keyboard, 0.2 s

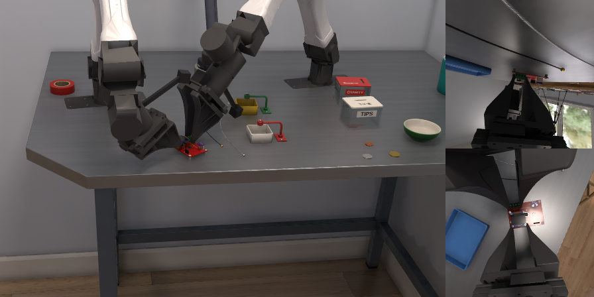R -73 583 1143, 42 85 31, 67 -6 -74, 26. L -35 589 1180, -56 68 -48, 65 0 -76, 19. Camera 611, 2 46 89, 100 -5 0

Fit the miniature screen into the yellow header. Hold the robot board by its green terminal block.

R> f2 x4 L> x10
